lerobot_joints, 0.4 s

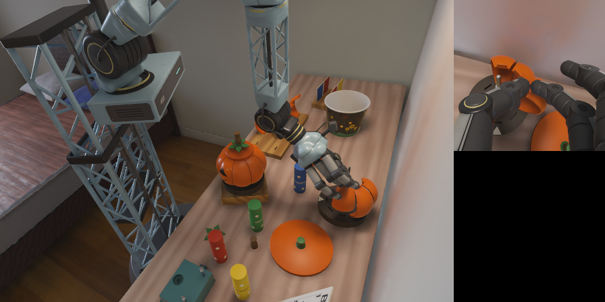R joints 21 53 9 129 14 -54 67, 703 -187 187, 71 -31 -63, -25 -95 19, 0, tips 0 -11 176, 30 51 178, 0 11 176, -30 50 178. Torso joints 693. Base. Camera 510 -794 818, -17 75 -64, 99 10 -14
{"j1.pos": 21.3, "j2.pos": 53.0, "j3.pos": 9.3, "j4.pos": 128.5, "j5.pos": 13.7, "j6.pos": -53.5, "j7.pos": 67.2, "grip.pos": 0, "thumb_x.pos": 0.0, "thumb_y.pos": -11.2, "thumb_z.pos": 175.6, "index_x.pos": 30.3, "index_y.pos": 50.6, "index_z.pos": 178.3, "middle_x.pos": 0.0, "middle_y.pos": 11.2, "middle_z.pos": 175.8, "ring_x.pos": -30.3, "ring_y.pos": 50.3, "ring_z.pos": 178.2, "t1.pos": 693.4, "forward.pos": 0.0, "left.pos": 0.0, "turn_left.pos": 0.0}

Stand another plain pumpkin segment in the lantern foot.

{"j1.pos": 22.5, "j2.pos": 54.1, "j3.pos": 9.0, "j4.pos": 127.7, "j5.pos": 10.5, "j6.pos": -53.5, "j7.pos": 67.3, "grip.pos": 0, "thumb_x.pos": 0.0, "thumb_y.pos": -3.4, "thumb_z.pos": 172.6, "index_x.pos": 30.3, "index_y.pos": 51.4, "index_z.pos": 178.8, "middle_x.pos": 0.0, "middle_y.pos": -1.8, "middle_z.pos": 169.7, "ring_x.pos": -30.3, "ring_y.pos": 50.1, "ring_z.pos": 178.3, "t1.pos": 693.4, "forward.pos": 0.0, "left.pos": 0.0, "turn_left.pos": 0.0}
